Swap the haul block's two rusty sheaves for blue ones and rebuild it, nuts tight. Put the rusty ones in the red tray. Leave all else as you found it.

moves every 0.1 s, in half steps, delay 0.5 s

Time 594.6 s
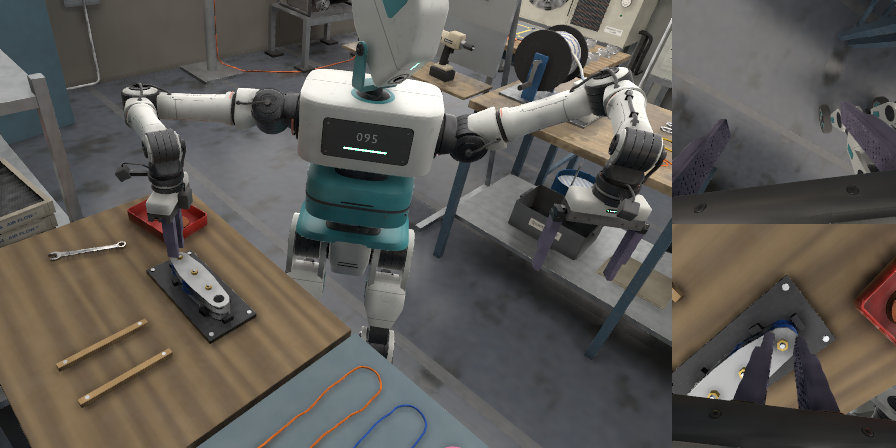C538 R427691463500600500502500600025e400636531 L634654425500600500401500511128e658590496

R408516521500482502500
R408514521500484500500
R408514521500484500500
R408516521500482502500
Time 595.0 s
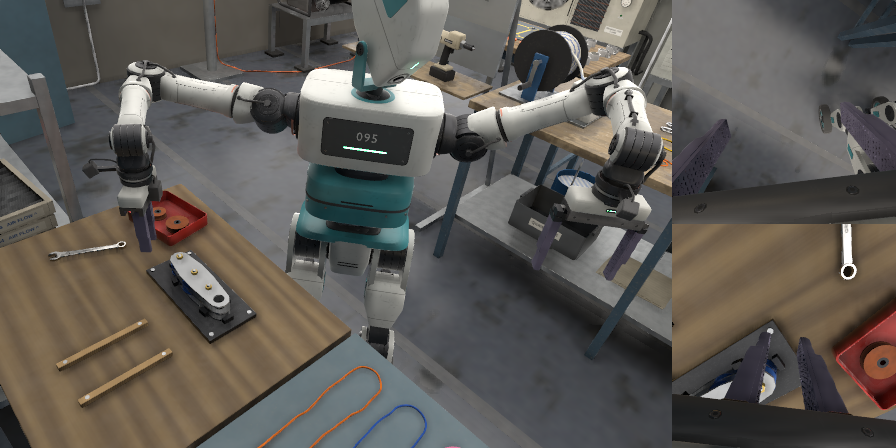C538 R410694467501600500491500600032e402625542 L634654425500600500401500511128e658590496

R410514522500482502500
R427512517500484502500
R448508512500486502500
R472504506500490502500
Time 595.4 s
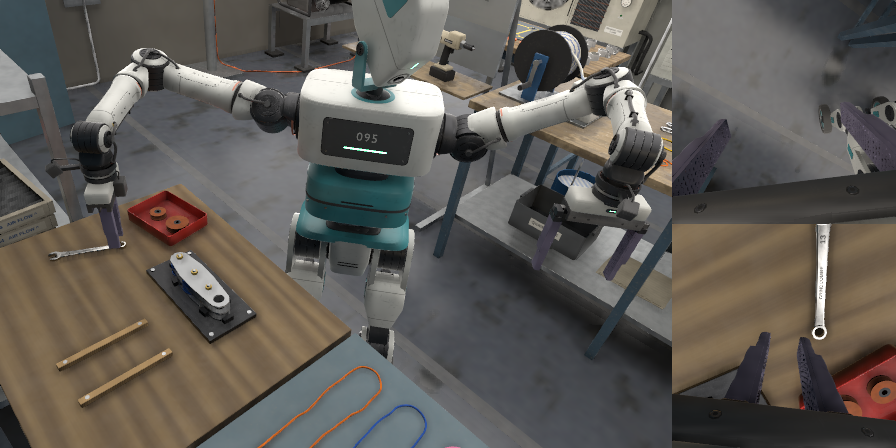C538 R387698473501600500477500597032e403621546 L634654425500600500401500511128e658590496

hold
hold
hold
R500516498
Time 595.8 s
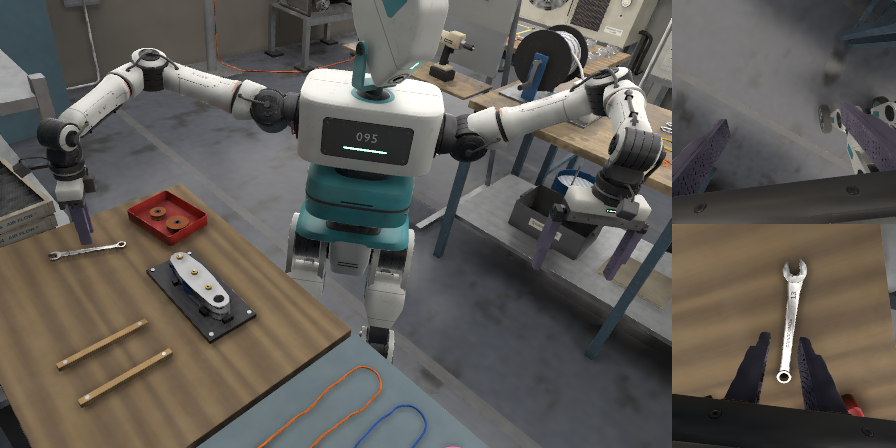C538 R374700476501600500467500594032e402622545 L634654425500600500401500511128e658590496

R500534498502498500500
R503542497
R503540497500498500500
R500532498
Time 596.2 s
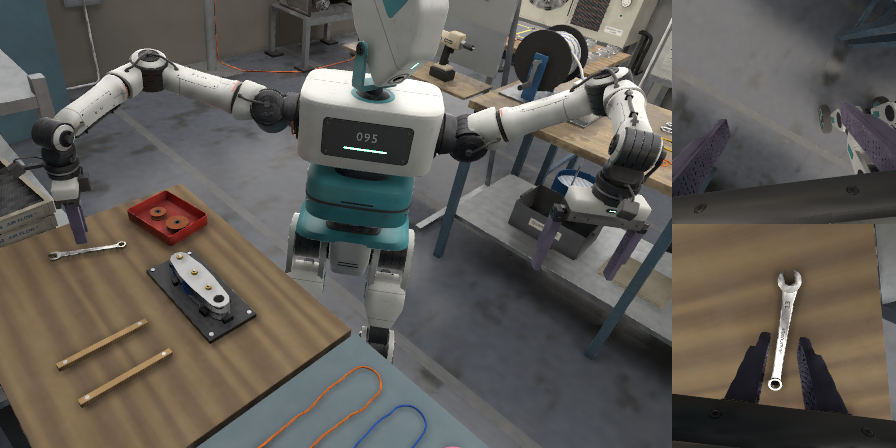C538 R372700477500600500465500594032e402622545 L634654425500600500401500511128e658590496

R500522500500500500468
R500514500
hold
R500502500
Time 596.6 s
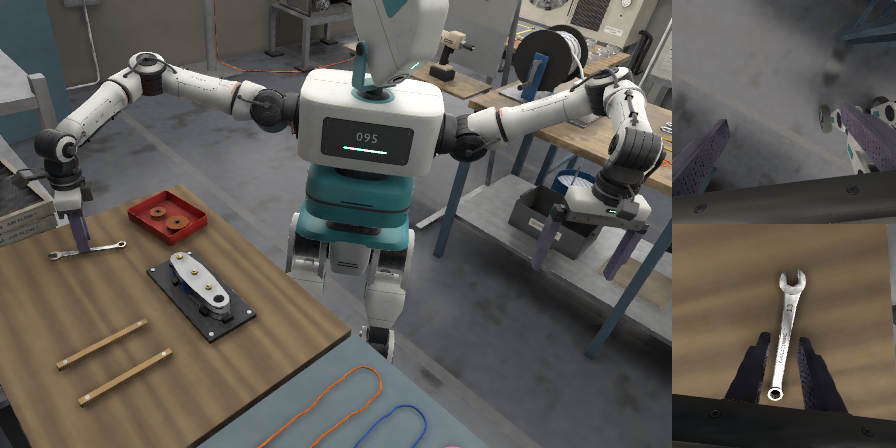C538 R373708476500600501464500593032e402624543 L634654425500600500401500511128e658590496

hold
hold
hold
hold
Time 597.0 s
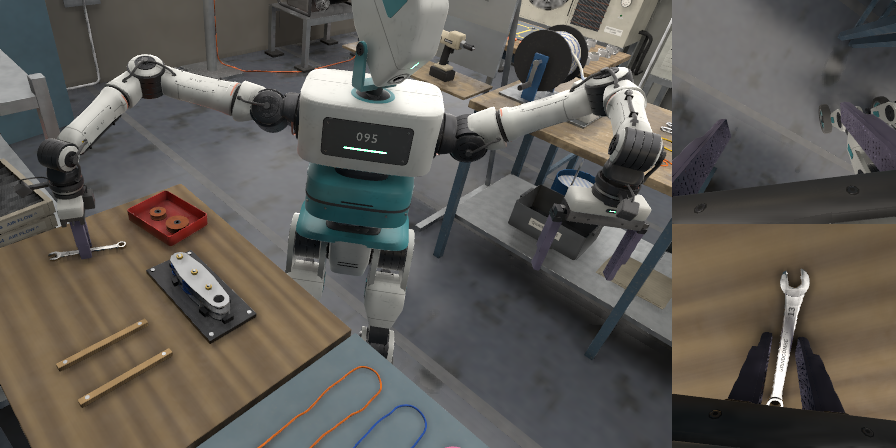C538 R373712476500600501464500593013e402625542 L634654425500600500401500511128e658590496

hold
hold
R500500502
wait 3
R500494500
R502482498
R522466492498500502500
R546454487
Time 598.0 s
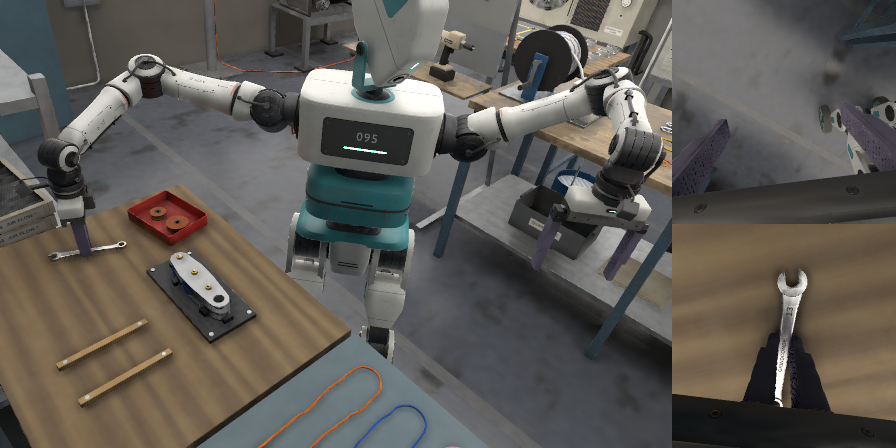C538 R373712476500600501464500593013e402625542 L634654425500600500401500511128e658590496

R571448482500502500500
R590452478e501500506
R597454476500502498500
R600456474
R602468473
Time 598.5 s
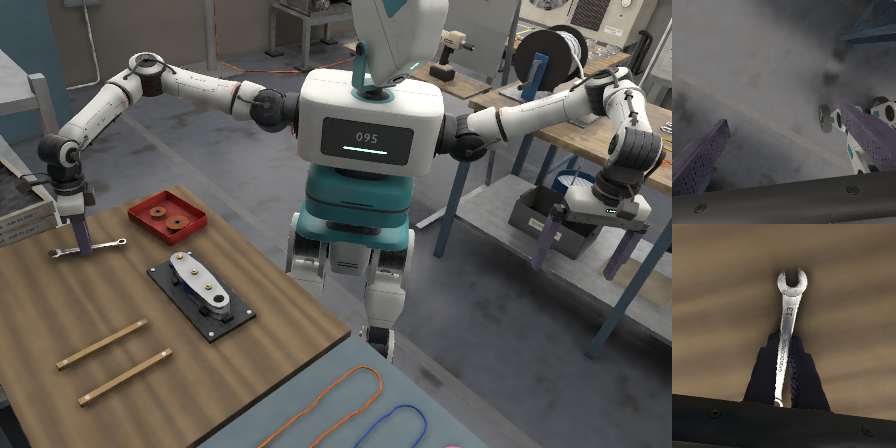C538 R378705475499600500464500593013e402622544 L634654425500600500401500511128e658590496

R604480471500502498500
R606490471
R608496474
R608498472500502498500
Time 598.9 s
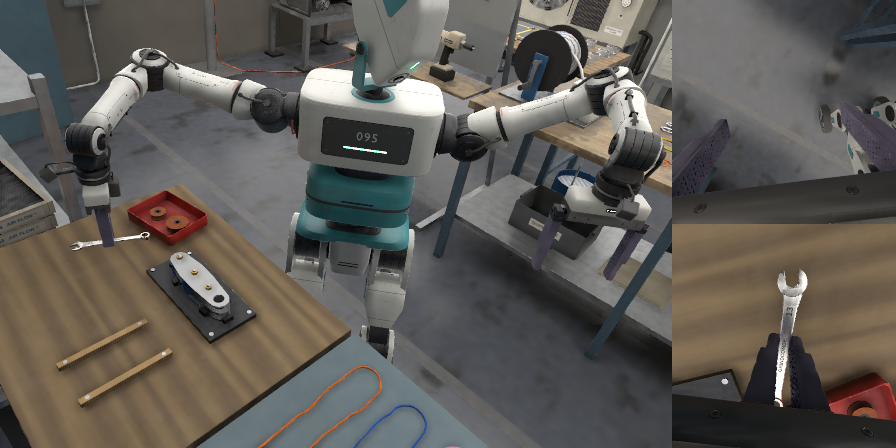C538 R395696470499600500465500594013e402622545 L634654425500600500401500511128e658590496

R608498472
R608498472
R608496472500502498500e524556399
R608496472e527530401
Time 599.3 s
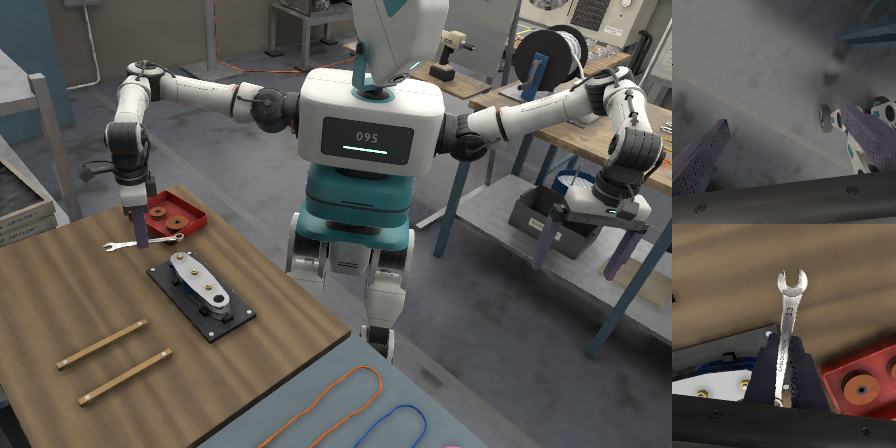C538 R419692464499600500466500594013e400632535 L634654425500600500401500511128e658590496

R608496472e531506402
R608498472500502500500e537488402
R604500473e540480410
R580514480e532476437
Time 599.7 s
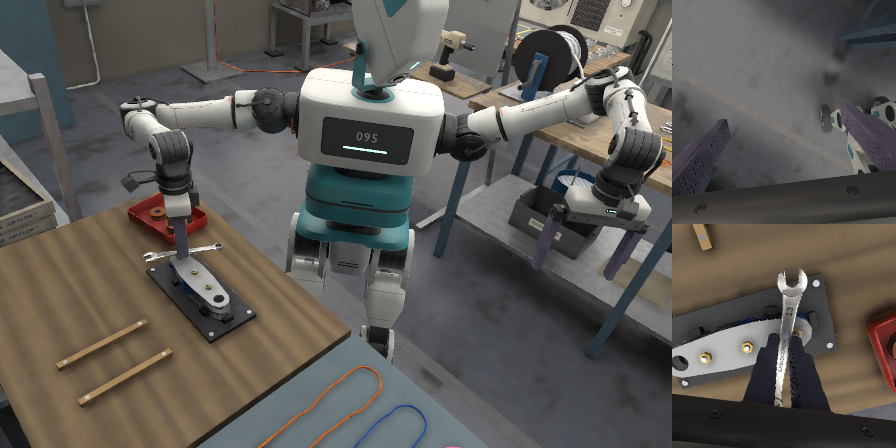C538 R442691458500600500467500594013e403648514 L634654425500600500401500511128e658590496

R552528488498502498500e517482469
R524530493e506496491
R507524497e500504502
R500516500
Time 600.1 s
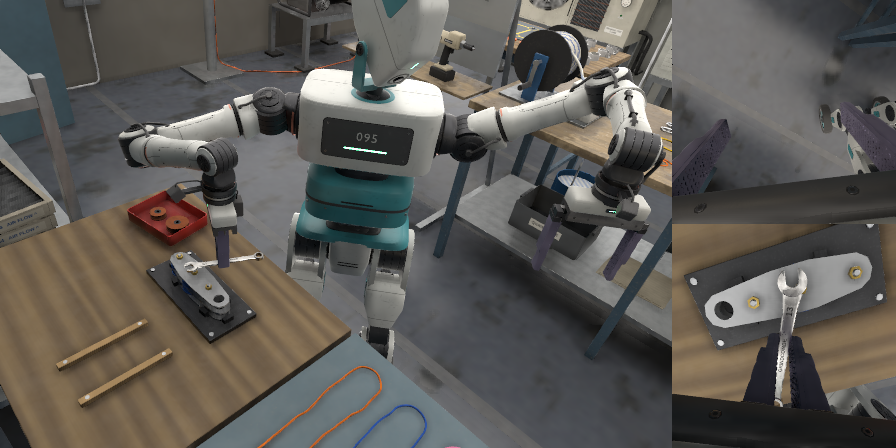C538 R469691450499600500468499595013e411647492 L634654425500600500401500511128e658590496

R498508502
R498504500
hold
R500500500
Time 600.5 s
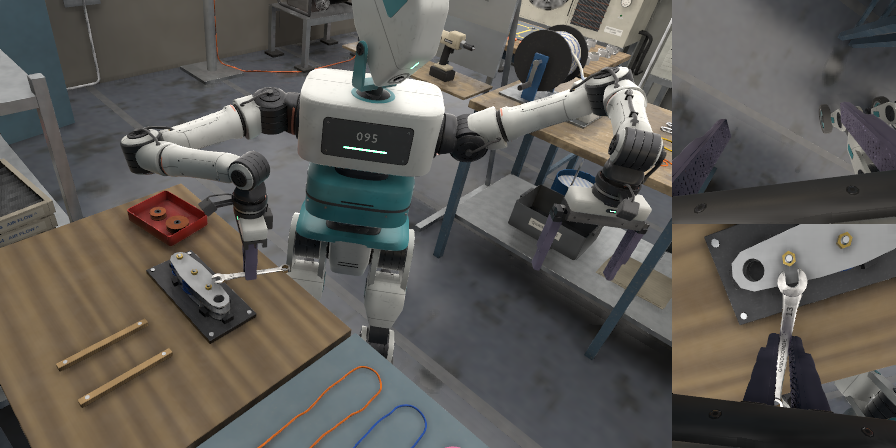C538 R476697449500600500469500595013e414645487 L634654425500600500401500511128e658590496

hold
hold
R493500494
R484500490
